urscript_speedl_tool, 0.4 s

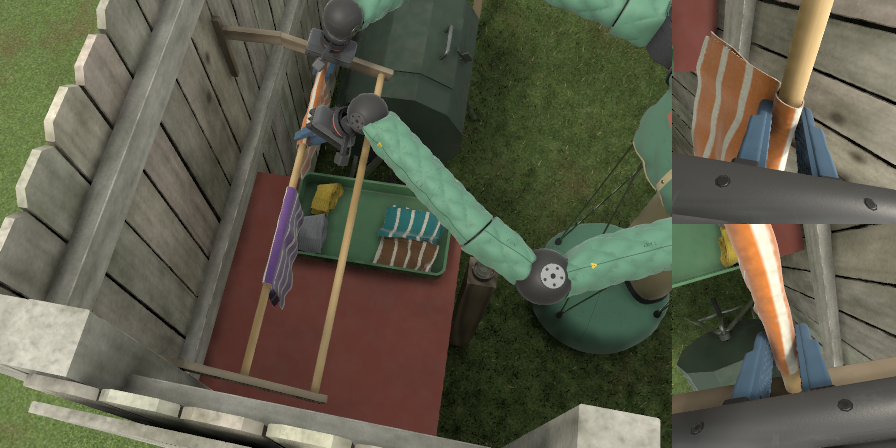R -137 1261 983, -31 95 7, -93 -32 19, 21. L -177 1261 790, -74 66 15, -64 -75 13, 21. Base. Camera 1820, -7 91 41, 100 8 0

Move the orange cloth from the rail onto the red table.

speedl(in_tool([0.001, -0.001, -0.007, 0.00, 0.00, 0.00]), a=5) # right
rq_move(212) # right
speedl(in_tool([0.001, 0.000, -0.005, 0.00, 0.00, 0.00]), a=5) # left
rq_move(213) # left
set_base([0.000, 0.000, 0.000])
